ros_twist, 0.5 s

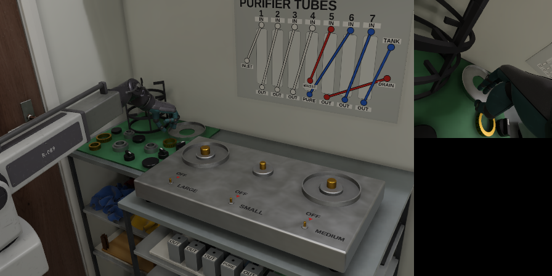R 811 70 55, 12 -5 -99, 92 -38 13, 22, tips 15 29 121, 24 66 123, 6 67 123, -9 31 79, -18 32 70. Base. Camera -281 -905 706, 73 53 -44, 56 -82 -7

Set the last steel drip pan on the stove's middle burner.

twist: {linear: {x: 0.000, y: 0.000, z: -0.024}, angular: {x: 0.00, y: 0.00, z: 0.00}}
gripper: {position: 0.019}
thumb: {thumb_x: 0.000, thumb_y: 0.004, thumb_z: 0.001}
index: {index_x: 0.000, index_y: -0.005, index_z: 0.000}
middle: {middle_x: 0.000, middle_y: -0.009, middle_z: -0.001}
ring: {ring_x: 0.000, ring_y: 0.000, ring_z: 0.000}
little: {little_x: 0.000, little_y: 0.000, little_z: 0.000}
cmd_vel: {linear: {x: 0.000, y: 0.000}, angular: {z: 0.000}}
